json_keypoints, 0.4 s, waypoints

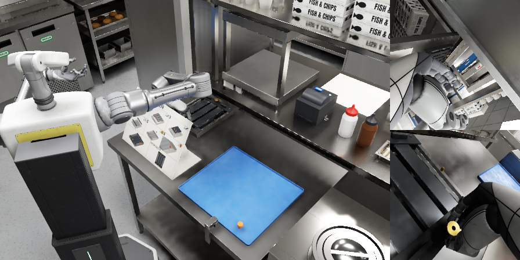R 426 -541 923, 0 0 -100, -63 -78 -1, 20, tips 16 33 134, 25 69 135, 6 68 135, -11 47 60. L 700 -57 1210, -7 -78 63, 2 63 78, 50, tips 13 -17 134, 26 -84 135, 7 -84 135, -11 -44 71. Base. Camera -1048 -313 2113, 75 -15 -65, -23 -97 -5
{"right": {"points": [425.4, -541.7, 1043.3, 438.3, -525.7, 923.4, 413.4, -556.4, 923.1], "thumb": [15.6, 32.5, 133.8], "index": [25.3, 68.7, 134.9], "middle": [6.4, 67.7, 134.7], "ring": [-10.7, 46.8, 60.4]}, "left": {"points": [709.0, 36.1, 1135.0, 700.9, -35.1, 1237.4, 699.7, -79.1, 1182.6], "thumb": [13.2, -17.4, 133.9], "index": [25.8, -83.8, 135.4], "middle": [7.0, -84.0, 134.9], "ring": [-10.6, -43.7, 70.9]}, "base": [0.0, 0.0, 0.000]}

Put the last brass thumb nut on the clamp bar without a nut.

{"right": {"points": [426.2, -541.2, 1042.0, 437.0, -534.2, 922.1, 416.1, -547.2, 922.0], "thumb": [14.6, 47.5, 129.8], "index": [24.3, 60.7, 132.9], "middle": [6.3, 61.7, 132.7], "ring": [-10.7, 46.9, 60.4]}, "left": {"points": [709.1, 35.7, 1135.3, 700.6, -35.8, 1237.6, 699.7, -79.6, 1182.7], "thumb": [12.7, -17.7, 133.6], "index": [25.8, -84.6, 135.4], "middle": [6.9, -84.8, 134.8], "ring": [-10.6, -43.9, 70.6]}, "base": [0.1, 0.0, 0.000]}
